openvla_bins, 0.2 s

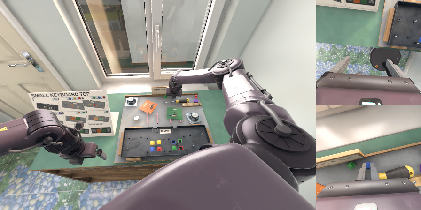R 118 -68 941, 4 26 97, 100 8 -6, 11. L -296 235 527, 0 63 78, 100 -4 3, 110. Base. Head -33 51. Camera 732, 0 -62 -78

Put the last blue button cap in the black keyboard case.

128 128 127 128 128 128 19 128 128 128 128 128 128 255 128 128 128 128 128
